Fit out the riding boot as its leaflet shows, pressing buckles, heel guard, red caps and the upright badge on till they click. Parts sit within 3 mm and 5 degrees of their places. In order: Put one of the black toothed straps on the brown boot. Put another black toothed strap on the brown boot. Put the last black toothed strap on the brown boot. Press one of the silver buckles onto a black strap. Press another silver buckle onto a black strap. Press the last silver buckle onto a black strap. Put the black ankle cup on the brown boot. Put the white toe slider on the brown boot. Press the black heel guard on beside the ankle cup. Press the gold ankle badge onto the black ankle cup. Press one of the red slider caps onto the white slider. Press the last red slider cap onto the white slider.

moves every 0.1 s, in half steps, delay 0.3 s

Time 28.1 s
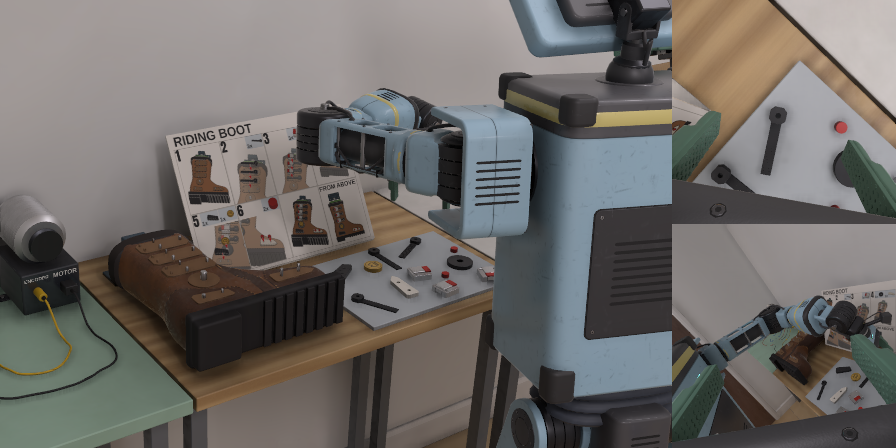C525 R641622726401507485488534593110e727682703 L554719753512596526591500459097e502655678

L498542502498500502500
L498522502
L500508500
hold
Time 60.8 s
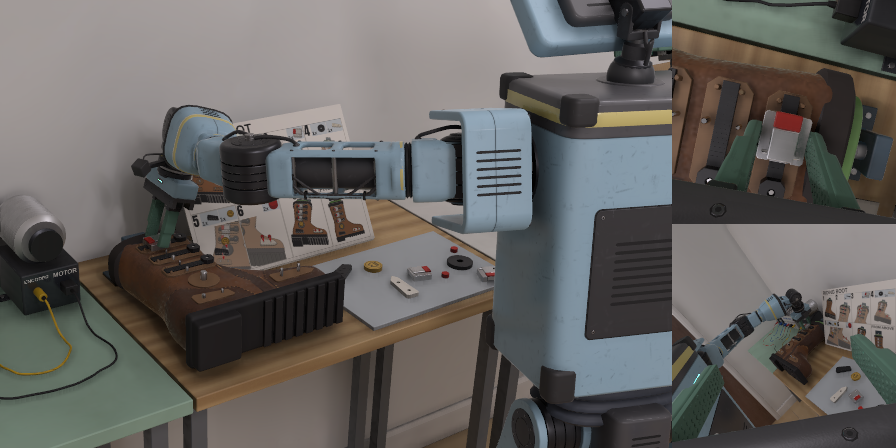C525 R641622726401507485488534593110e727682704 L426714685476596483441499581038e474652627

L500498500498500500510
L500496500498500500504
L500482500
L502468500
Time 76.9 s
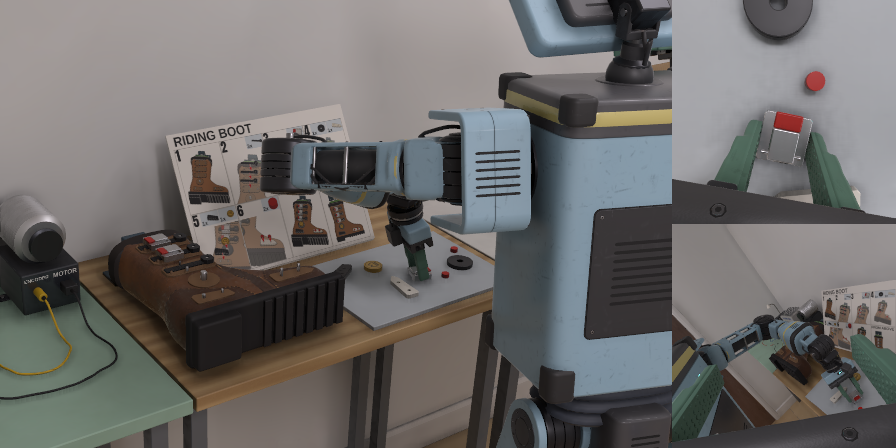C525 R641622726401507485488534593110e727682704 L553739716528596510534500406038e488662659

L422460464500440500500
L420464462500428500500
L422466464500426500500
L422470466500426500500
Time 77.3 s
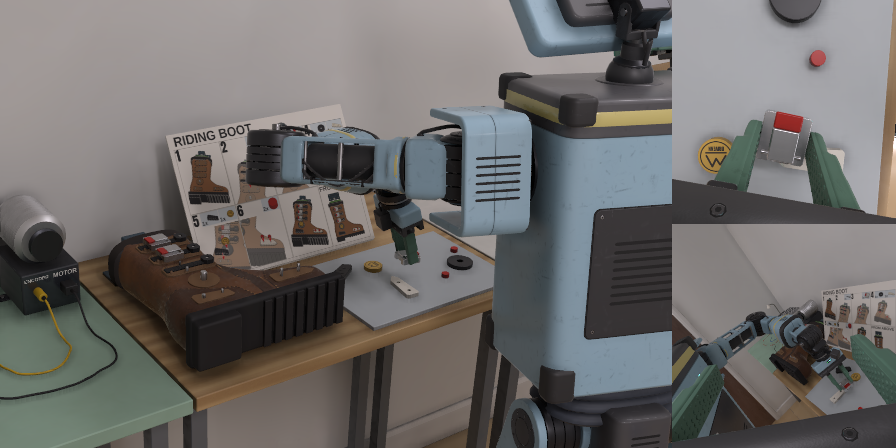C525 R641622726401507485488534593110e727682704 L541727711525596515553500415038e479654644

L422470466500424500500
L422470464500424500500
L422470464500424502500
L420472464500424502500
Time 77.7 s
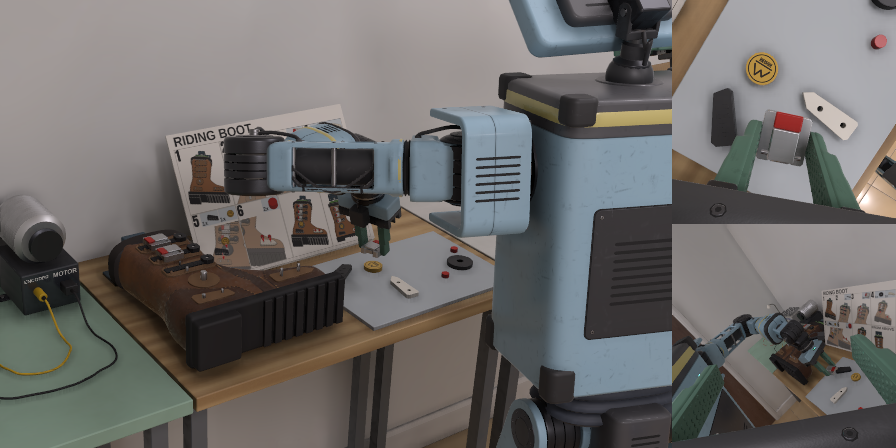C525 R641622726401507485488534593110e727682704 L524720703513596526590500456038e474650626

L420472464500424500500
L420474464500424500500
L422474464500424502500
L420476462500424502500
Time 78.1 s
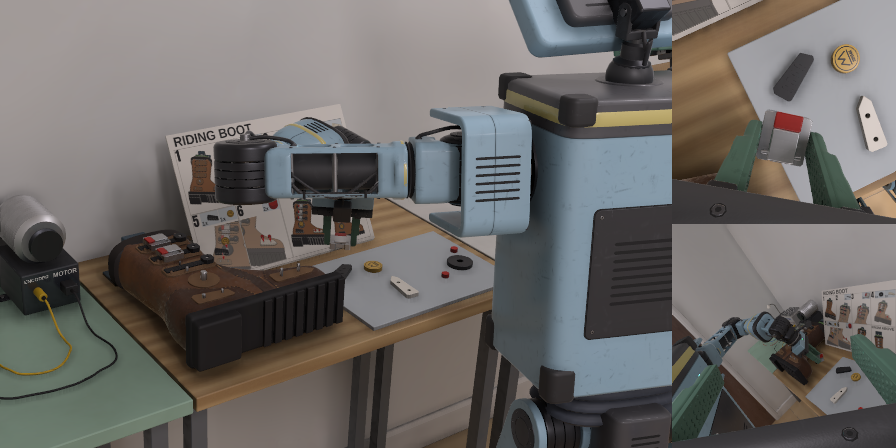C525 R641622726401507485488534593110e727682704 L507714695497596529599500512038e473647612

L420478464500426500500
L420480464500424500500
L418482462500424500500
L418484462498426502500
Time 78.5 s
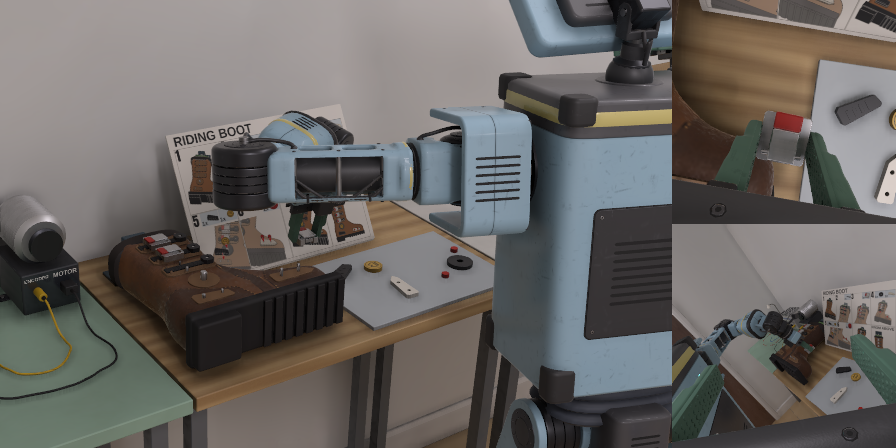C525 R641622726401507485488534593110e727682704 L490708687481596523577500564038e474644603

L418486462498426502500
L418492462500424502500
L418496462500424500500
L418500462500424500500
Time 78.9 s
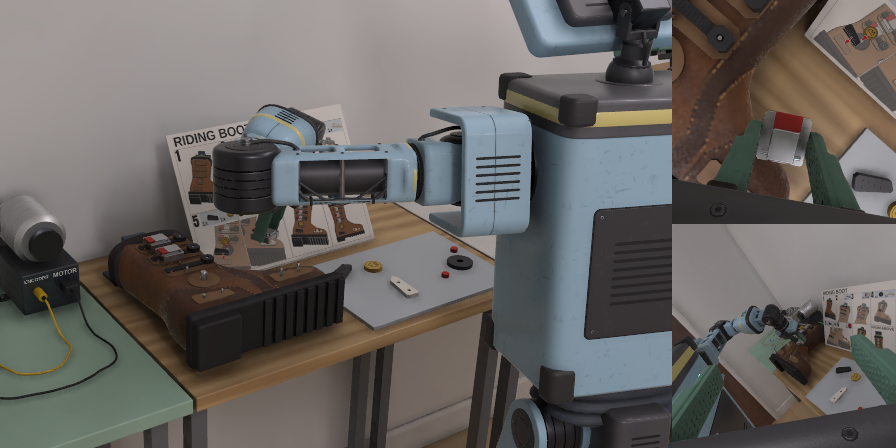C525 R641622726401507485488534593110e727682704 L474705680473596511537500593038e474643600

L420504462500426502500
L428508466500436502500
L438510471500448502500
L453516478500464502500
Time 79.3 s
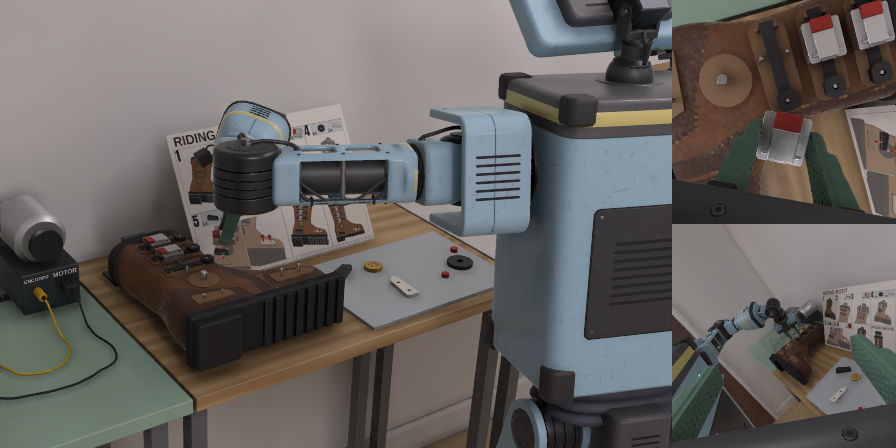C525 R641622726401507485488534593110e727682704 L456704671472596494481500598038e474643599

L467520486500480500500
L484514493500492500500
hold
hold
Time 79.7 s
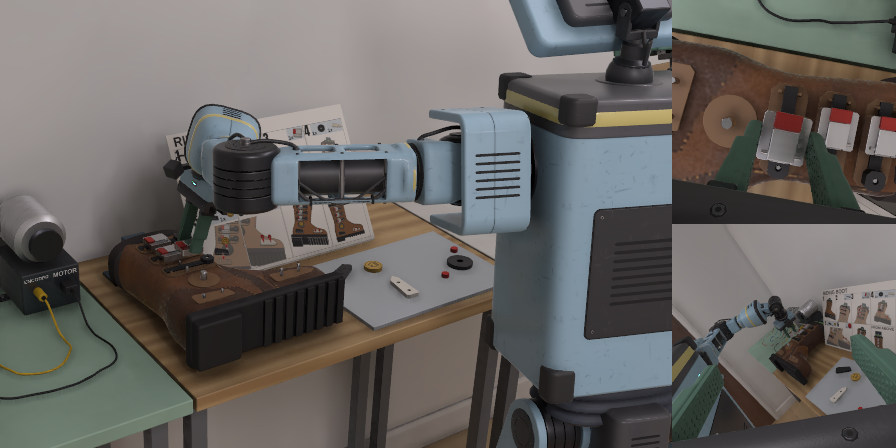C525 R641622726401507485488534593110e727682704 L443706665476596484444500583038e474643601

hold
hold
hold
hold
hold
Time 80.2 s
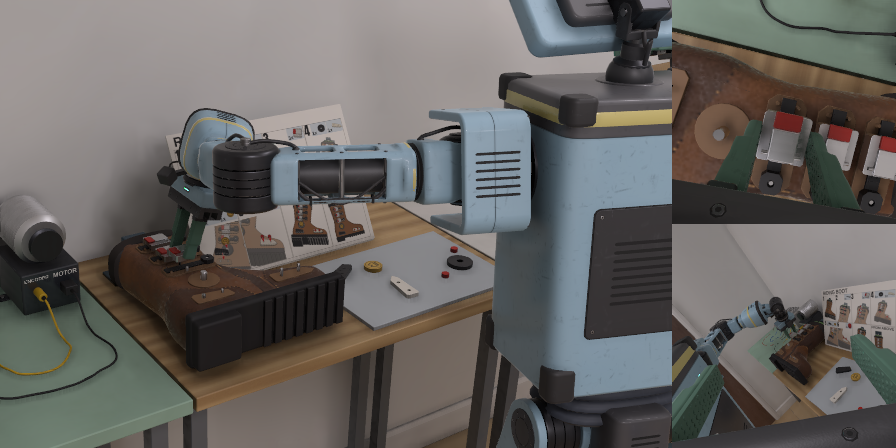C525 R641622726401507485488534593110e727682704 L441708664476596483441500581038e474644601

L500502500
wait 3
L502506502
L504514504
L502516504
L500512500
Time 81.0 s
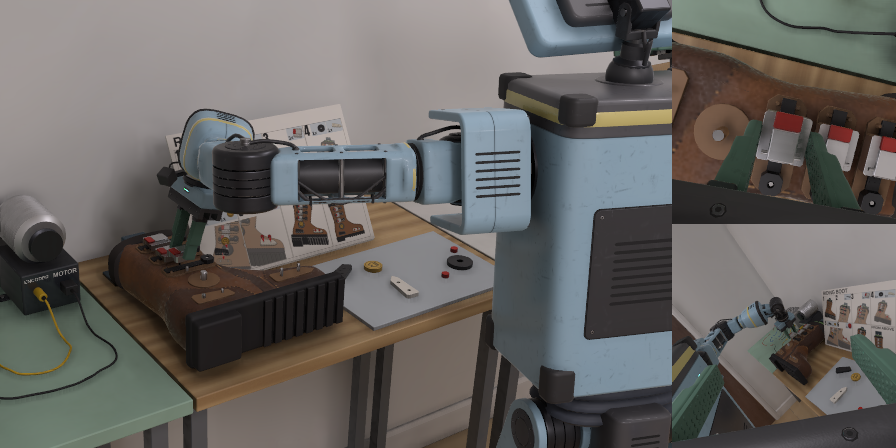C525 R641622726401507485488534593110e727682704 L441709664476596483441500581038e474644601

L500514498
L500518500
L498522500
L498522498
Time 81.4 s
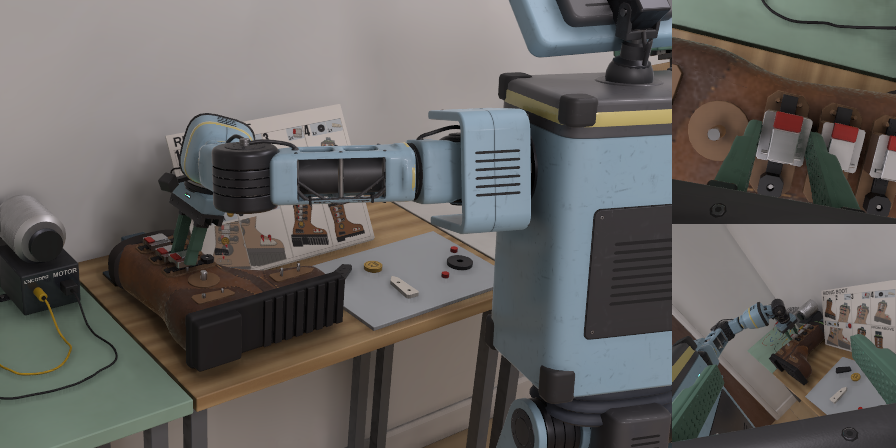C525 R641622726401507485488534593110e727682704 L441711664476596483441500581038e474644602

L496520498
hold
hold
hold
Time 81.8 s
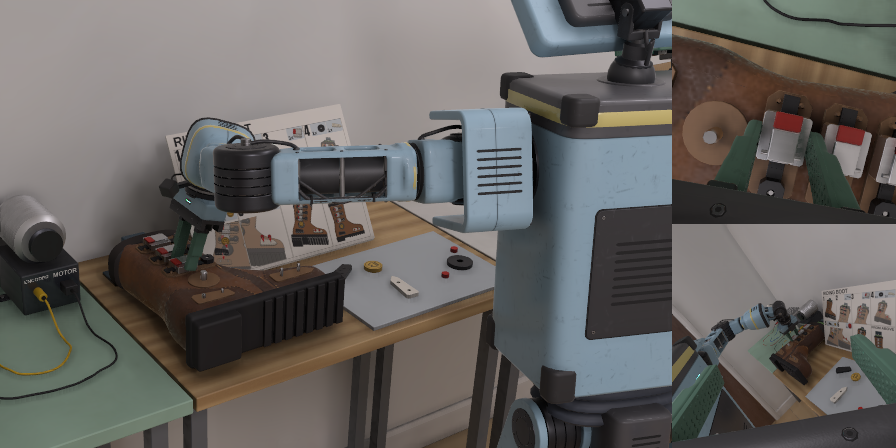C525 R642622725401507485488534593110e727682703 L441714664476596483441499581038e474645602

L498506500
L500496500
L500494500
hold
hold
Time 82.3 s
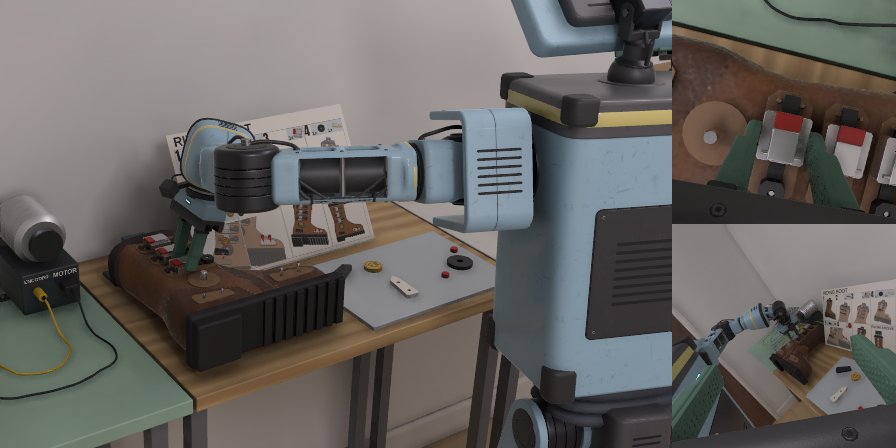C525 R642622726401507485488534593110e727682703 L441714664476596483441499581038e474645602

hold
L500496500498502500510
L500494500498502500504
L502482500
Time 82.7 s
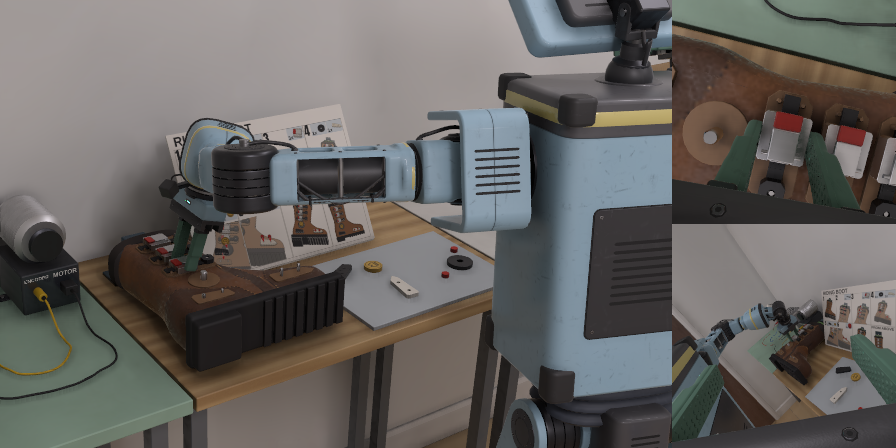C525 R641622726401507485488534593110e727682704 L441714664476596483441499581038e474645602

L500468506
L512468507
L527472511
L549478521500502500500
